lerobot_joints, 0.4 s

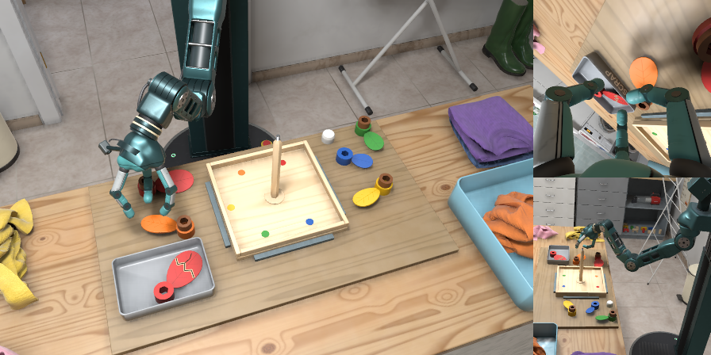R joints 18 44 99 -23 -85 -136, 649 -212 105, 50 -5 -86, -38 88 -28, 46, tips 0 -39 153, 14 8 137, -34 19 152. Torso joints 507. Camera 1278 -95 966, -61 13 -78, 18 98 3
{"j1.pos": 17.9, "j2.pos": 43.6, "j3.pos": 98.9, "j4.pos": -22.6, "j5.pos": -84.5, "j6.pos": -135.7, "grip.pos": 31, "thumb_x.pos": 0.0, "thumb_y.pos": -38.9, "thumb_z.pos": 152.5, "index_x.pos": 13.7, "index_y.pos": 7.9, "index_z.pos": 137.0, "middle_x.pos": -33.6, "middle_y.pos": 19.4, "middle_z.pos": 152.3, "t1.pos": 507.5}

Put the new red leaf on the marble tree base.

{"j1.pos": 18.0, "j2.pos": 35.0, "j3.pos": 118.2, "j4.pos": -34.0, "j5.pos": -99.1, "j6.pos": -133.9, "grip.pos": 31, "thumb_x.pos": 0.0, "thumb_y.pos": -38.8, "thumb_z.pos": 152.3, "index_x.pos": 13.3, "index_y.pos": 7.7, "index_z.pos": 137.0, "middle_x.pos": -33.6, "middle_y.pos": 19.7, "middle_z.pos": 152.2, "t1.pos": 507.4}
